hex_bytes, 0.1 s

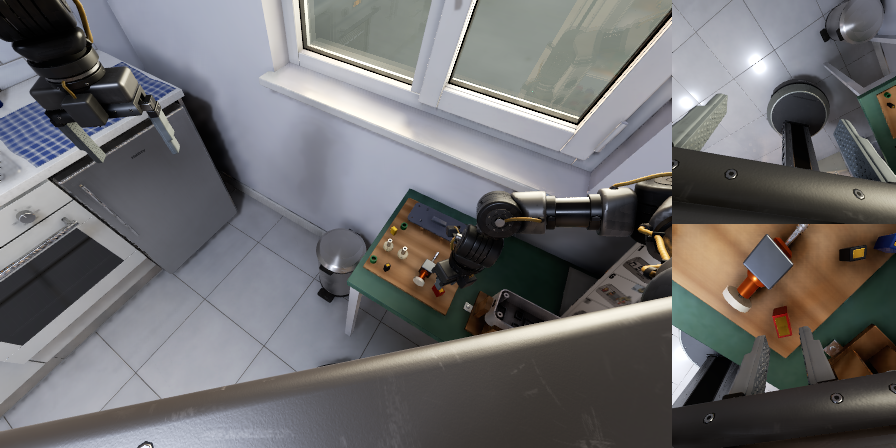R 298 717 281, 0 100 0, 94 0 34, 32. L -334 318 358, 0 100 0, 98 0 18, 110. Base. Camera 799, 0 84 55, 100 0 0

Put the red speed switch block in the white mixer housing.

8057FD89080180381DB69800800800800800800000800800800
